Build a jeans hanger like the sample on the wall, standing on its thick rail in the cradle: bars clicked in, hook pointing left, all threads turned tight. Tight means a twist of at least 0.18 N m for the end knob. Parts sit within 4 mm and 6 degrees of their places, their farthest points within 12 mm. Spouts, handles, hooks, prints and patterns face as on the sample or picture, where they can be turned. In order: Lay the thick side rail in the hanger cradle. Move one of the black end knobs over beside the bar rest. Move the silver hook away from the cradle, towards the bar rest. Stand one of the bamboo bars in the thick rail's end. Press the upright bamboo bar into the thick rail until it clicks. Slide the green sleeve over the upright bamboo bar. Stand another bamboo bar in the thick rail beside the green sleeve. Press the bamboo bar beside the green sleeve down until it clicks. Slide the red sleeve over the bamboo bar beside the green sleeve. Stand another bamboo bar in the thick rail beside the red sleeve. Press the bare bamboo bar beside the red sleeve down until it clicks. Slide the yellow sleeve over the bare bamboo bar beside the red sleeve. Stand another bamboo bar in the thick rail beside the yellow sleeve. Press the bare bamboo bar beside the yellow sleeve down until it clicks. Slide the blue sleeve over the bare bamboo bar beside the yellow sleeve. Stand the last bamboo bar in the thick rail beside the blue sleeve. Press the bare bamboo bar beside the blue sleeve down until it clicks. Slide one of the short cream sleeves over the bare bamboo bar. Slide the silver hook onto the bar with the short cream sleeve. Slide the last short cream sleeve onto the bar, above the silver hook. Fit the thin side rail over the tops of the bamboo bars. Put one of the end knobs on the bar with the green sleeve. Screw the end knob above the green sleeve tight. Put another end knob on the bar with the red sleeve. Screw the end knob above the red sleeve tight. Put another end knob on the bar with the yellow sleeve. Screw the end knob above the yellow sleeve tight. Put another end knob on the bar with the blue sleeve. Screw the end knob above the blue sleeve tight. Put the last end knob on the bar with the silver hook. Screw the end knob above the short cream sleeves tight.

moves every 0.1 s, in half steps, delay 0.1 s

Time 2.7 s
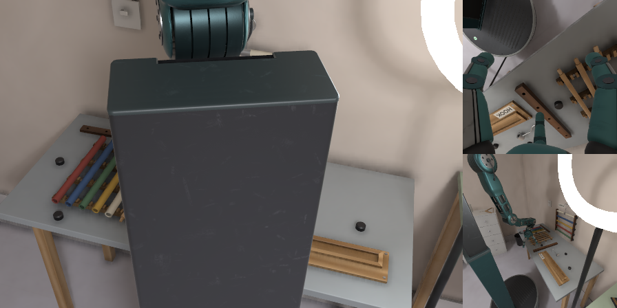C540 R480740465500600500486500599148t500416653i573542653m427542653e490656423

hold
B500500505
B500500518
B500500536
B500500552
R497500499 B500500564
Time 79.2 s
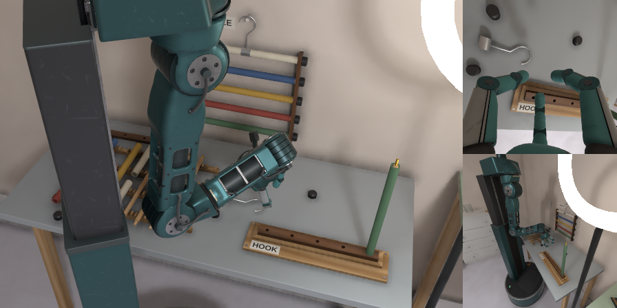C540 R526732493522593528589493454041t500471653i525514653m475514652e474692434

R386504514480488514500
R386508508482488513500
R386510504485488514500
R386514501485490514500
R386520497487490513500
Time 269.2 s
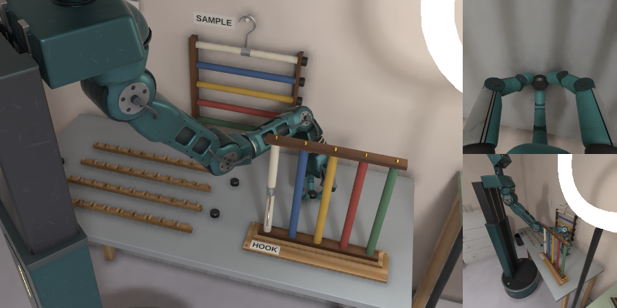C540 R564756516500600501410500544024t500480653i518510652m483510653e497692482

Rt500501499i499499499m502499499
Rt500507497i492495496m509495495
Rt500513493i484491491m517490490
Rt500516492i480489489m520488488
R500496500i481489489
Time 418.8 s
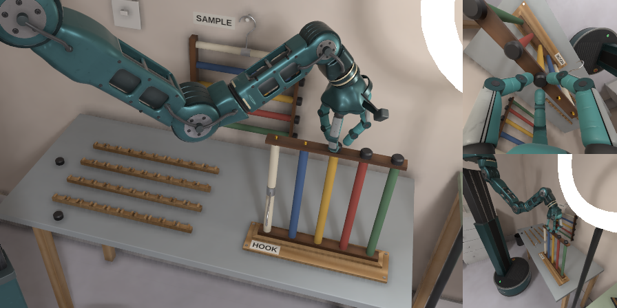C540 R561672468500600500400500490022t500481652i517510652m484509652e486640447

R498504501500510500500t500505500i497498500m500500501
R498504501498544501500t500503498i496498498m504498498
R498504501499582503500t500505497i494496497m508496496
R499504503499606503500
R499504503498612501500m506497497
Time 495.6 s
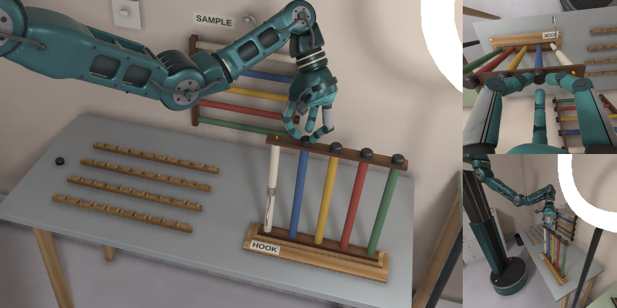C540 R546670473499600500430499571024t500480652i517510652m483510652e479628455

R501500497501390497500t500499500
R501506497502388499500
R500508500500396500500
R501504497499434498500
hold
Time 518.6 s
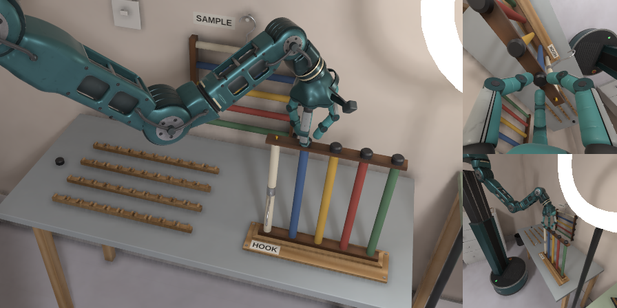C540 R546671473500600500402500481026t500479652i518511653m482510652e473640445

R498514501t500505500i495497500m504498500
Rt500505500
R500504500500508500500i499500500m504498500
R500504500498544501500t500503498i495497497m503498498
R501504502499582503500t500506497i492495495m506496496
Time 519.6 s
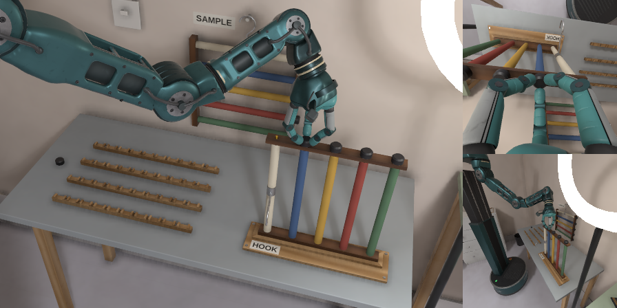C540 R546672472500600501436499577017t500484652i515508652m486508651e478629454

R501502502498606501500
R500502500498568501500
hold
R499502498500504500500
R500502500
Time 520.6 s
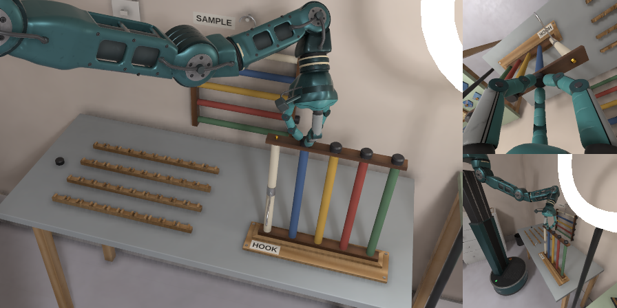C540 R546671473500600500479500598012t500486651i511507651m487507651e485617458

R500494500500416500500t500494501i506504501m495503501
R499500498500394500500t500494501
R499498498502388499500i504502501m496502501
R499500498502388499500i502501501
R499500498500388500500
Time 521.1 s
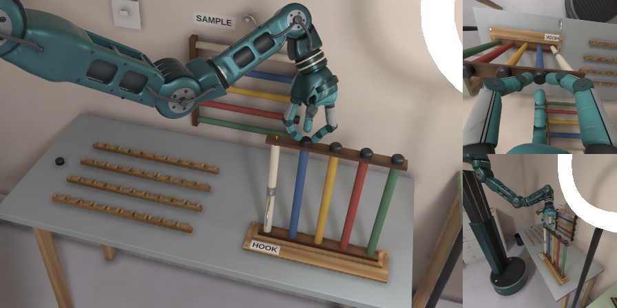C540 R546670473500600501412499548025t500479652i518510652m482510652e476634452

R501504497499390498500
R502508499499396498500
R502506499500432500500
hold
R500500500502496499500
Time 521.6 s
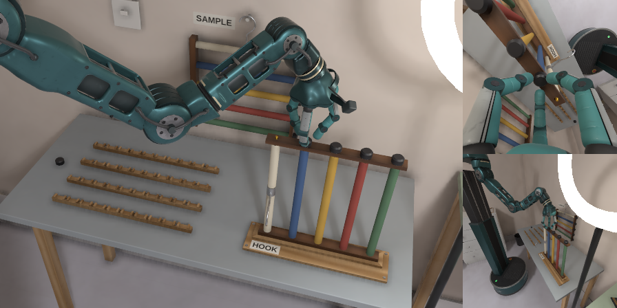C540 R546671473500600500402500480025t500479652i518510653m482510652e474639445

hold
hold
R497506499t500502500i497498500m501499500
R497512499t500504500i495497500m503498500
R500512500t500504500
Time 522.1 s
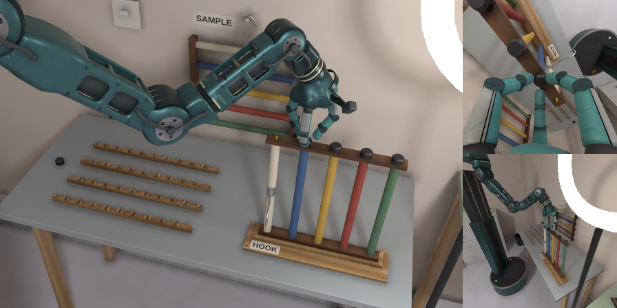C540 R546672472500600500402500481022t500481652i516509653m483510652e473640445

R500506500500508500500t500504500i499500499m504498500
R500504500499544503500t500502499i497498498m502499499
R500504500499584503500t500505498i492495496m506496497
R501504502498606501500
R499502503500612500500t500505498
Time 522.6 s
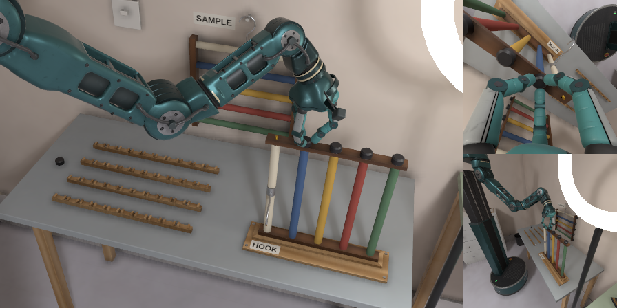C540 R546672472499600501402499519017t500483652i514508652m485509652e473639447

R501502502500612500500m506497497
R501504502498612501500
R501502502498612501500
R500502500498606501500
R501502497498570501500
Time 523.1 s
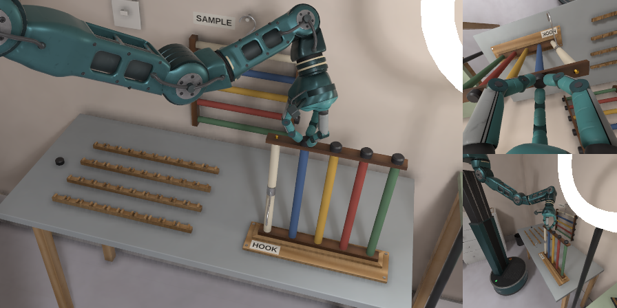C540 R546672473500600501461499592017t500483652i514508652m485509651e481625456

hold
hold
hold
hold
R503502501i494497498
R503494501t500502499i497498499m503499499
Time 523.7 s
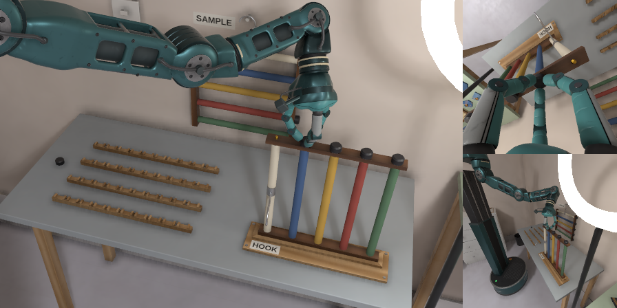C540 R546672472500600500481500598016t500484652i513508652m485508651e485617458

R503486501500492500500t500499500i500500499m499500500
R504488503500456500500i501501500
R501494502500416500500t500496501i505503501m496502501
R497500499500394500500t500491501i509505501m492505501
R497498499502390499500m494504501
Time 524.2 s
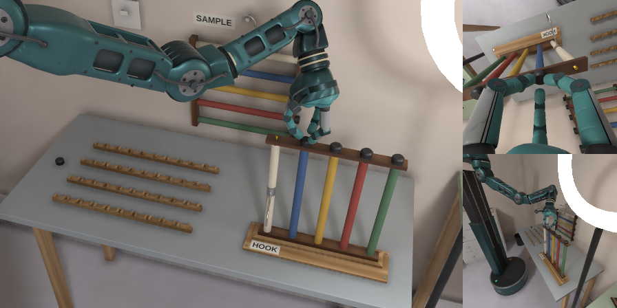C540 R546670473499600500437499578023t500480652i517510652m482510652e479628455

R499500498502388499500i506503500
R501502497499388498500t500498500m498501500
R501510497499390498500
R500518500500398500500
R499514498500434500500
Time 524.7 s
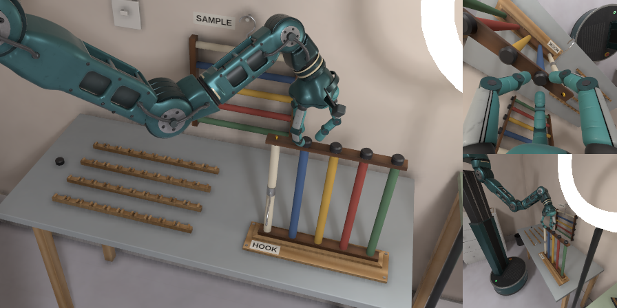C540 R546672473500600500400500493035t500475652i522513652m478513652e473639446

R502506499502472499500
R500502500
R500500500500500500500
Rt500503500i498499500m502499500
R500504500t500505500i496498500m504498500
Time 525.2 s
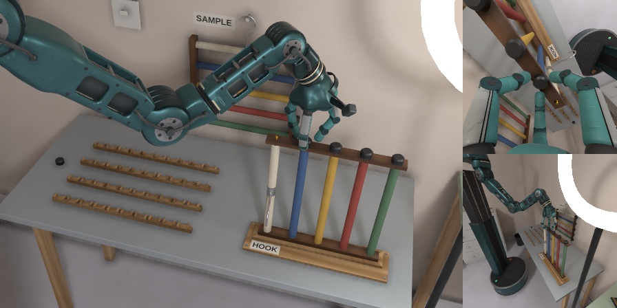C540 R546673473500600500402500480034t500475652i522513652m478513652e473640445

R500508500t500505500
R500506500500502500500t500505500i496498500m504498500
R500502500t500505500i496498500m504498500
R498500501500502500500t500505500i496498500m504498500
Rt500505498i494496497m506496497
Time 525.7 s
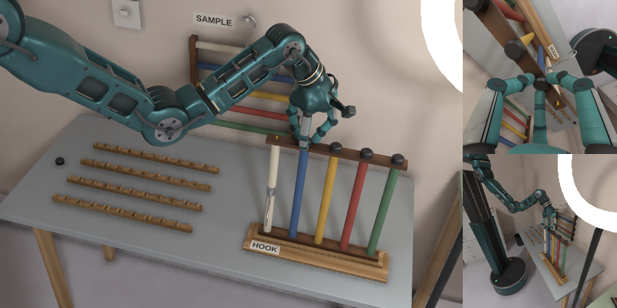C540 R546673473500600500402500481023t500482653i518510653m482510653e472640445

R498502501500502500500t500516491i479488487m520488488
R500502500500508500500t500526483i468481475m531482476
R498500501500534500500t500529481i465480472m534481473
R498498501500558500500t500527483
R498496501500548500500t500525484
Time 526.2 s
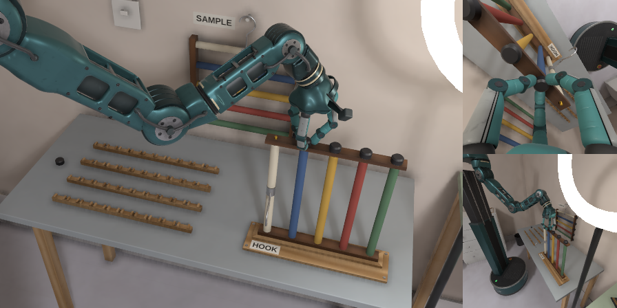C540 R546674473500600500400500497018t500485651i516509651m484509651e472640445

hold
Rm534481473
hold
hold
hold
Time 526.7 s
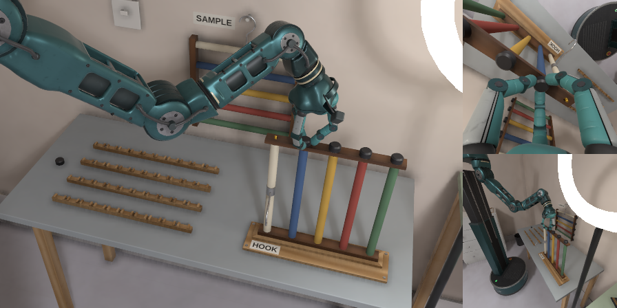C540 R546674472500600500401500512018t500485651i516509651m484509651e473639447

R498494501
R498492501
hold
hold
hold
R497496499500536500500
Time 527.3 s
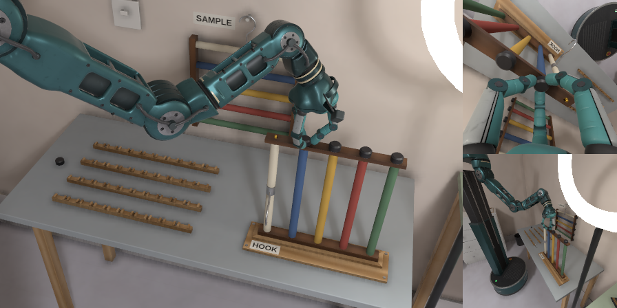C540 R546674473500600500401500512018t500485651i516509651m484509651e473639447

R498496501500564500500
R498496501500554500500
Rt500524485i465481473m535481473
Ri466482473m535481472
Ri466482473m535482472
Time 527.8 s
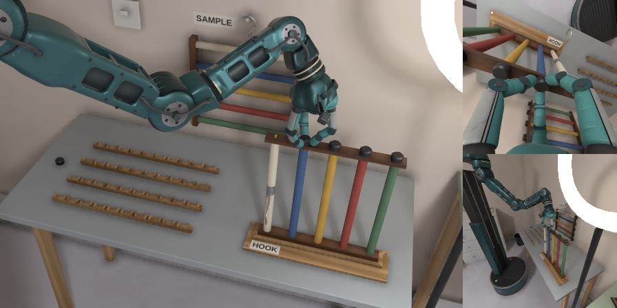C540 R546674473500600501409500541018t500486650i516509651m484509651e474636450

R499494498500502500500i466482473m535482472
Ri465482473m535482472
Ri465482473m535482472
R498496501i465482473m535482472
Rt500515492i477488486m523488486
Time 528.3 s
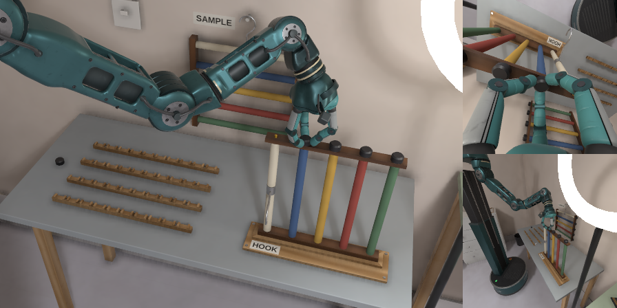C540 R546674473500600500409500541018t500486650i516509651m484509651e474636450

Rt500503499i496498498m504498498
Rt500499500i501500500m499500500
Rt500499500
Rt500499499i501500499m499500499
Rt500499499i501501499m499501499
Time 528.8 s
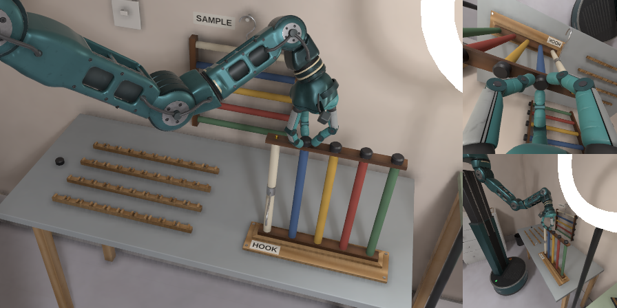C540 R546673473500600500409500542024t500482652i519511652m482510652e474636450

Rt500498499i502501500m497502500
Rt500498499m498501500
Ri501500500
Rt500498500
Rt500497502i501501501m499501501
Rt500496502
hold
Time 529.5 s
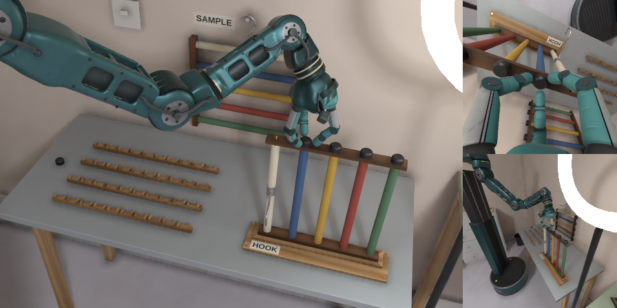C540 R546673473500600500409500542032t500477652i521512652m479512652e474636451

hold
hold
Rt500499500
R500502500m499500500
R500504500
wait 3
R500492500t500498500i502501500m499501500
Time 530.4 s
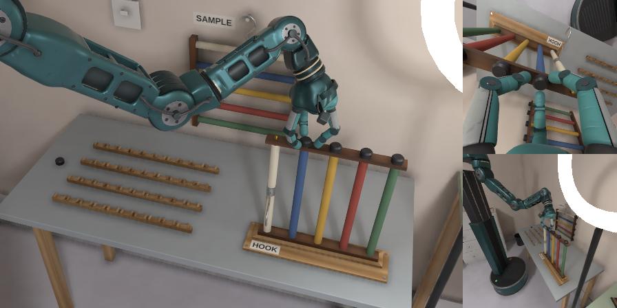C540 R546674473500600500409500542034t500475652i521512653m478513652e474636450

R500482500
R500466500
R496458502
R478450513500492500500
R452452529498484501500
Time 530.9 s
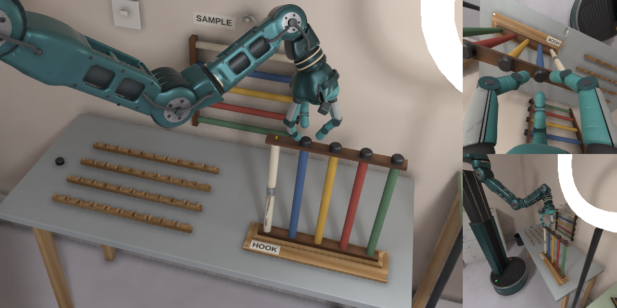C540 R545667473500600501409500542037t500473652i523513653m477513652e475634451

R425472542498474501500
R410494552498470501500
R402512554498468501500
R402518554499466503500
R403526551499466503500
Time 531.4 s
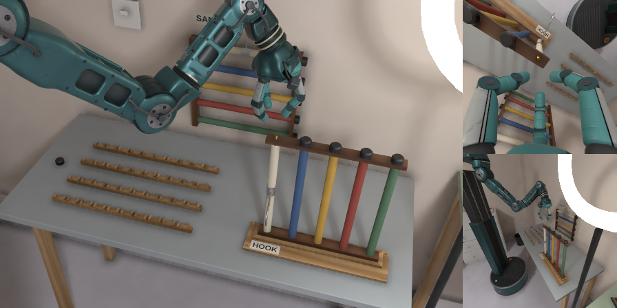C540 R525663484500600499402501519037t500473652i523513653m477513652e465641455

R404530550499468503500
R403534548499468503500
R403534548499468503500
R403536547499468503500
R403538547501468502500
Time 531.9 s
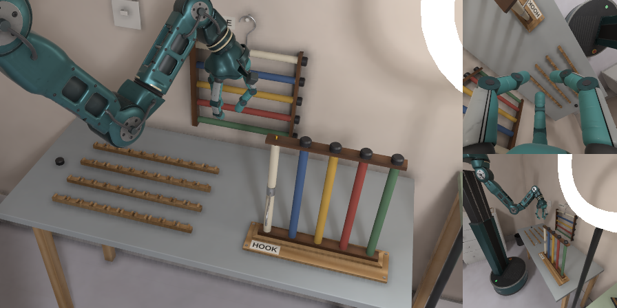C540 R500671497499600498401499489037t500473652i523513653m477513652e449651456

R404538546501468502500
R404538546500468500500
R403540544500468500500
R403540544501466502500
R403540544501466502500
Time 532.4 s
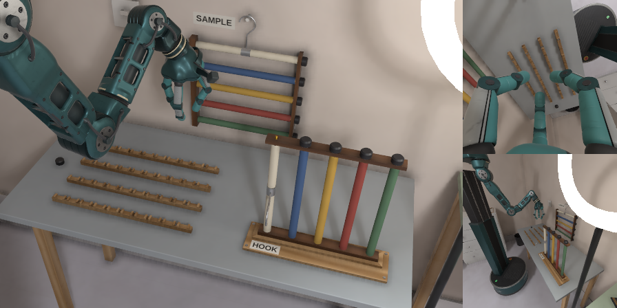C540 R472682509500600498409499459037t500473652i523513653m477513652e432658452

R403540544501468502500
R403540544501468502500
R403538542501468502500
R403538542501468502500
R403540542501468502500
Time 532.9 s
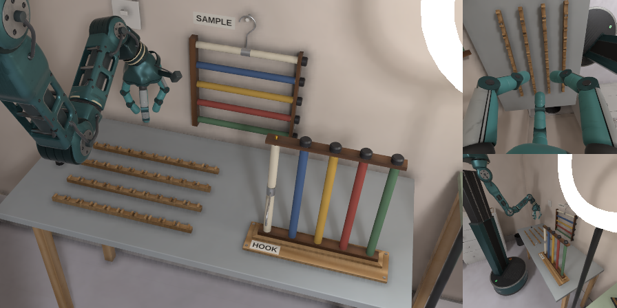C540 R447692520500600497425498434037t500473652i523513653m477513652e423660450

R403540542501468502500
R402538540501468502500
R403538539501468502500
R403538539501468502500
R402538540503468501500
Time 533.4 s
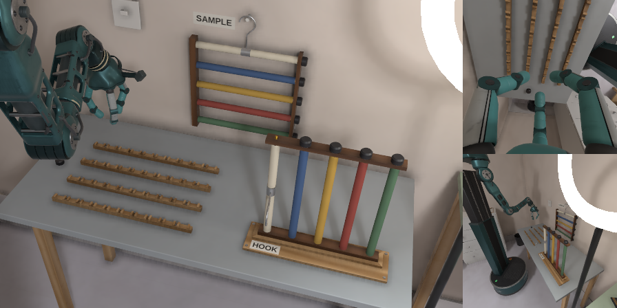C540 R424701529500600497444498417037t500473652i523513653m477513652e417659452

R402538540503466501500
R402538540503466501500
R401538539501468502500
R401536539504468503500
R403536538504468503500
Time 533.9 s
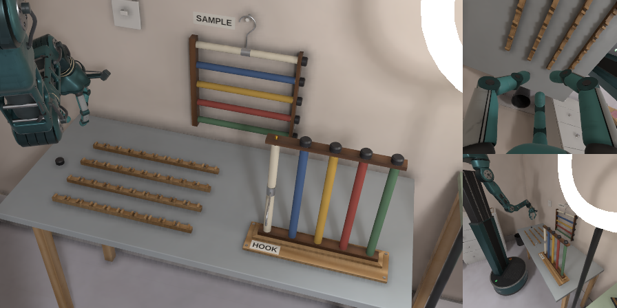C540 R396712540500600498473498404037t500473652i523513653m477513652e407655460

R413532532503470501500
R428526525503476501500
R448518517503482501500
R468510512501488502500
R487504504
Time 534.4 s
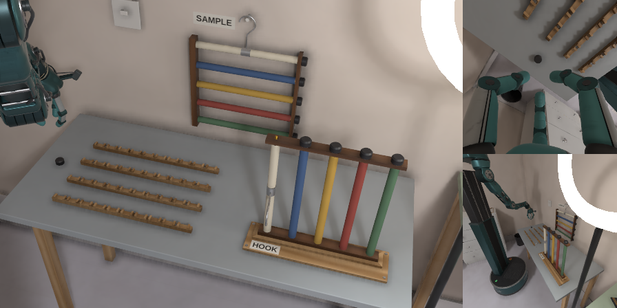C540 R380718546501600500492500400037t500473652i523513653m477513652e400650467

hold
hold
hold
R500502500
R500508500e500510500
R500522500e502524499
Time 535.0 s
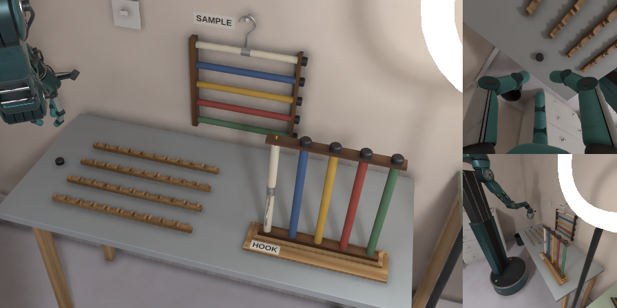C540 R379719546500600500493500400037t500473652i523513653m477513652e400649468

R500538500e502540499
R500550500e500546500
R500560500e501546502
R500556500e501544502
R500546500e500544500
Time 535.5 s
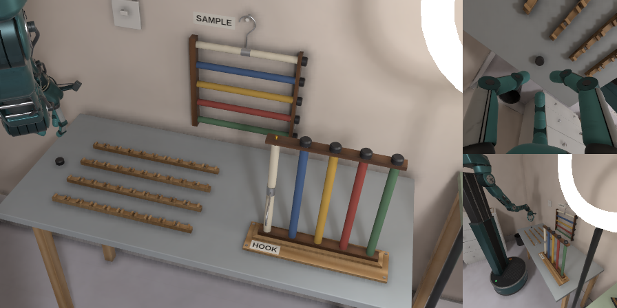C540 R379731546500600499494499400037t500473652i523513653m477513652e400660468

R501542502e502544499
R500544500e502546499
R500544500e501546497
R500536500e501548497
R500522500e502540495
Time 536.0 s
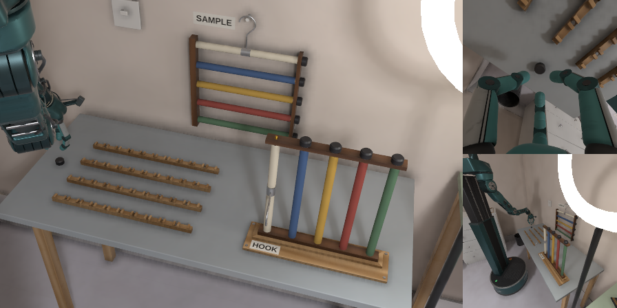C540 R379741547500600500493500400037t500473652i523513653m477513652e400669468

R500508500e501520497
Re502502499
hold
hold
hold
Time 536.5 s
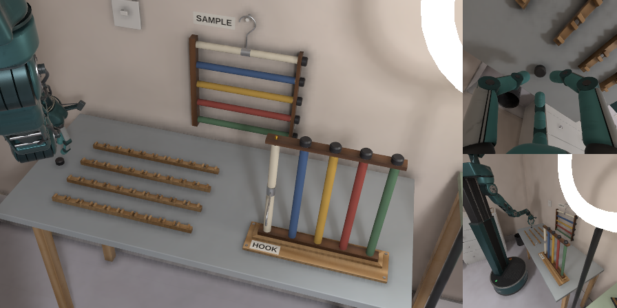C540 R379744547500600500493500400037t500473652i523513653m477513652e400674468

R500508500
R499516498
R498530496
R496540497
R497542499
